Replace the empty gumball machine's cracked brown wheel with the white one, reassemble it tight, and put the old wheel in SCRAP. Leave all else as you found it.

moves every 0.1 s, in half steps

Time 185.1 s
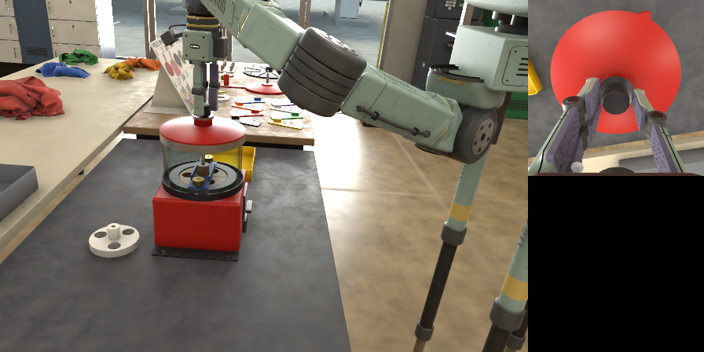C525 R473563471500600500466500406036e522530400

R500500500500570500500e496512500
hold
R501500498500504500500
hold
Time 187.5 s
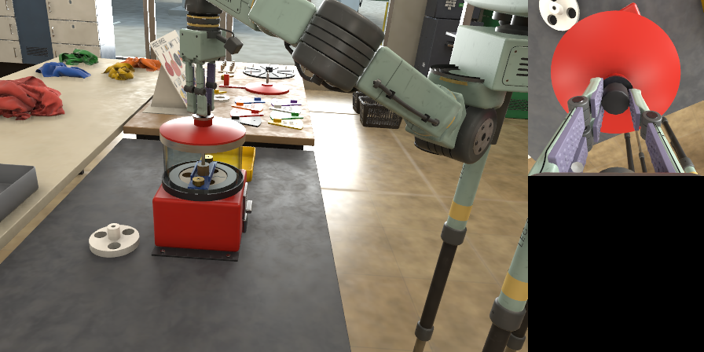C525 R473563471500600500542500591028e526521401

R499500497500386500500e496508499
R499500497500388500500
R499500497500388500500e498504499
R499500497500386500500
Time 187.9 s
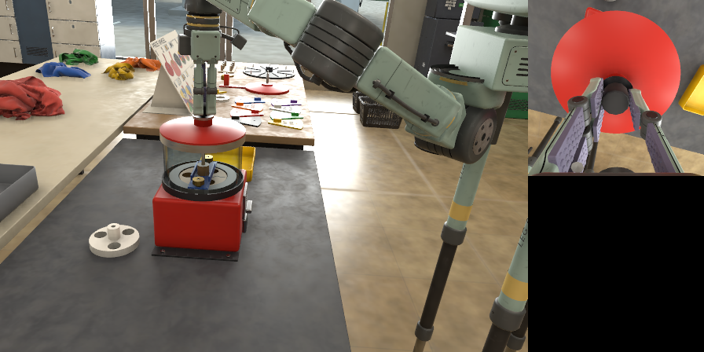C525 R473563471500600500463500593028e526521401

R499500497500386500500e496508499
R501500498500386500500
R501500498500384500500e497508497
R501500498500386500500
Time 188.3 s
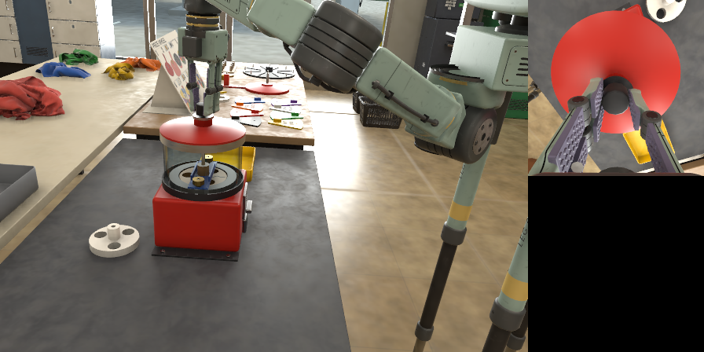C525 R473563471500600500407500536028e526521401

R501500498500396500500
R501500498500432500500
R501500498500482500510
R500500500500542500508
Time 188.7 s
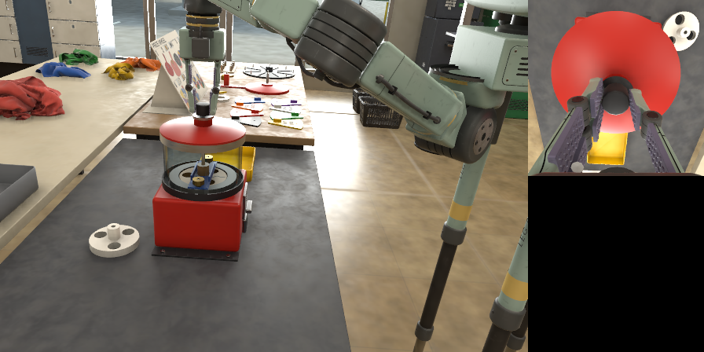C525 R473563471500600500400500498029e527519401

R500500500500588500500e487528495
R500500500500608500500
R500500500500612500500e485530499
R500502500500616500500
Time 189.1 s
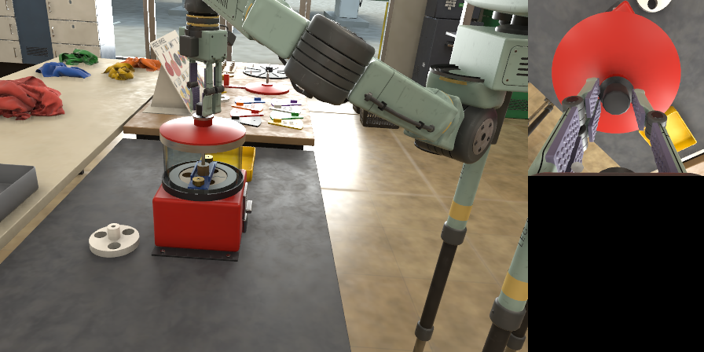C525 R473562471500600500429500571036e524525400

R500500500500616500500
R500500500500612500500e487528501
R500500500500612500500e499500502
R500500500500612500500e500500500
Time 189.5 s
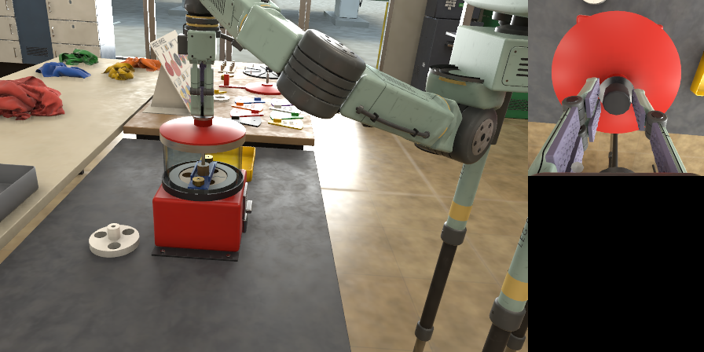C525 R473563471500600500494500600036e522530400

R500500500500612500500e502494501
R499502502500614500500e502494501
R500500500499614502500
R500498500500614500500e500500500
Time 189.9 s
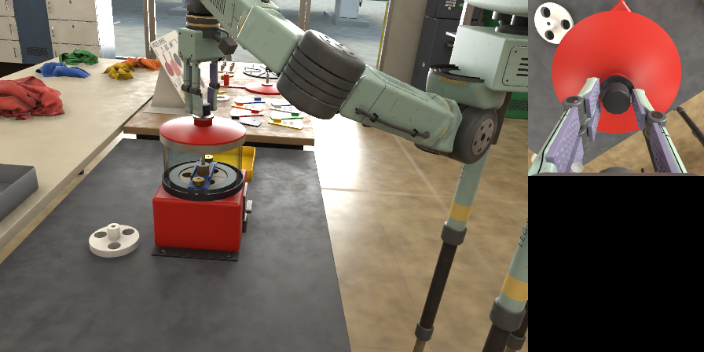C525 R473562471500600500575500566036e521531400

R500500500500614500500e500498500
R500500500500616500500e500500500
R500500500500614500500e502496501
R500500500500612500500e500502500
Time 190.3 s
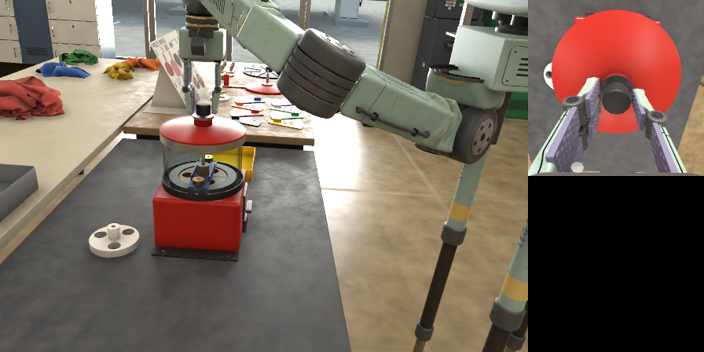C525 R473563471500600500600500500036e522530400

R500500500500612500500e503494499
R500500500500616500500e500500500
R500500500499614502500e498504499
R500500500500612500500e503498499
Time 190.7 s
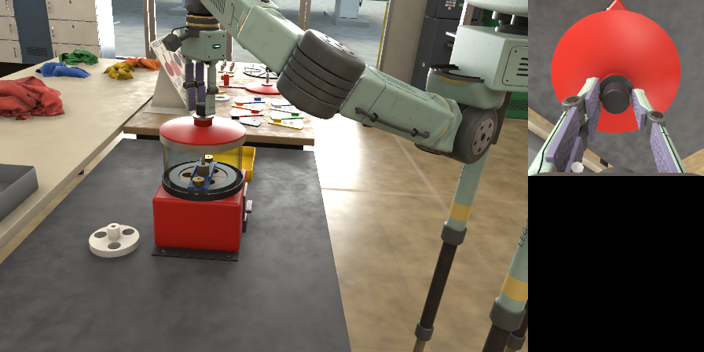C525 R473562471500600500569500428036e521530400

R500500500500614500500e500502500
R500500500500614500500e500500500
R499500502500614500500e500500500
R500500500500612500500e496508500
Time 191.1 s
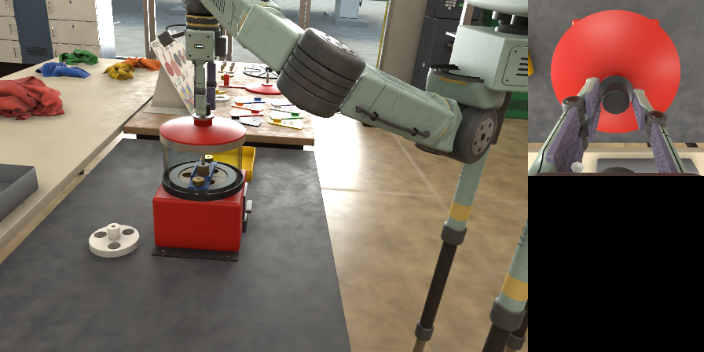C525 R473563471500600500485500401036e522530401

R500500500500608500500
R500500500500570500500
hold
R501500498
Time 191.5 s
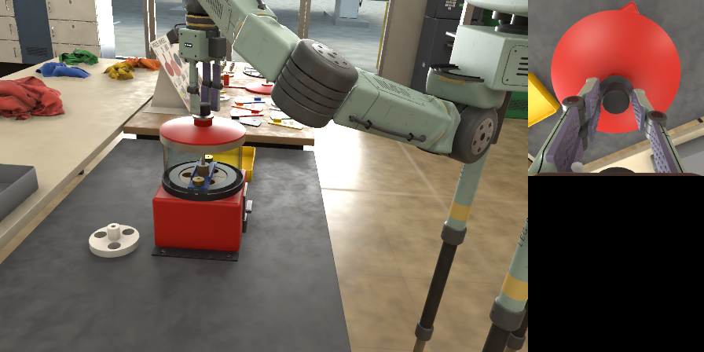C525 R473562471500600500447500415036e520534401

Re506494496
R500500500500500500500
hold
R500500500500500500483
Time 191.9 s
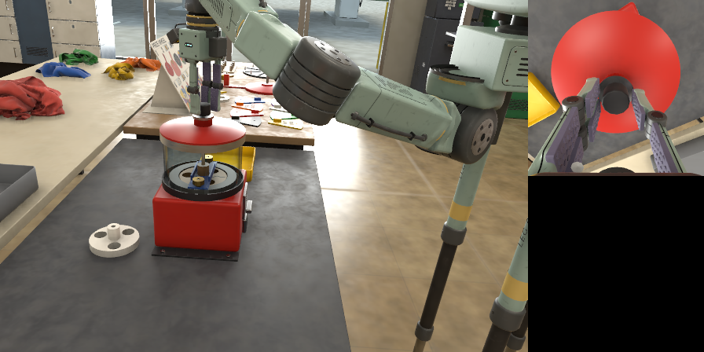C525 R473562471500600500447500415036e520533401

R500500500500498500500
R500500500500490500500
R500500500500454500500
R500500500500414500500e510478497
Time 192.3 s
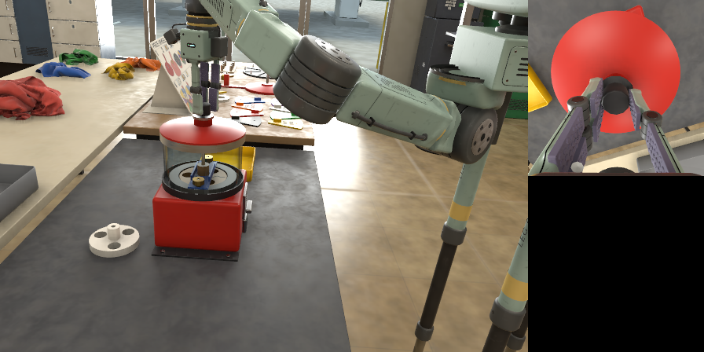C525 R473562471500600500466500406028e521532401

R500500500500392500500
R498500499500386500500e516468498
R498500499500384500500e520464497
R498500499500384500500
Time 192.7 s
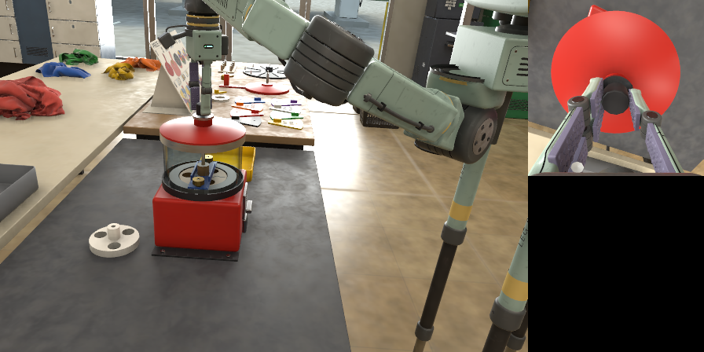C525 R473562471500600500545500411028e524526400

R498500499500386500500e519464501
R498500499500386500500e510480502
R498500499500384500500
R498500499500384500500e504492501
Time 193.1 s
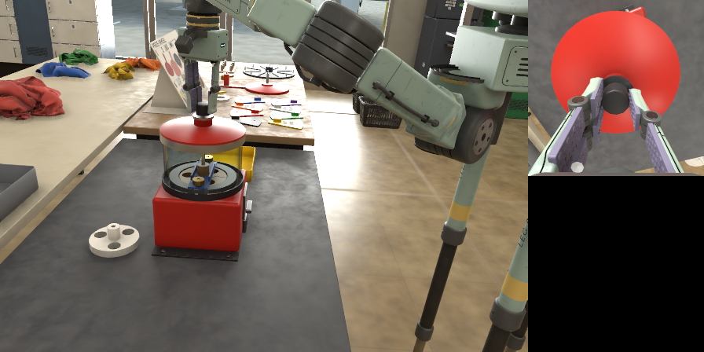C525 R473562471500600500596500472028e526521401

R498500499500388500500e498502499
R498500499500388500500
R498500499500386500500e497504501
R498500499500384500500e497502501
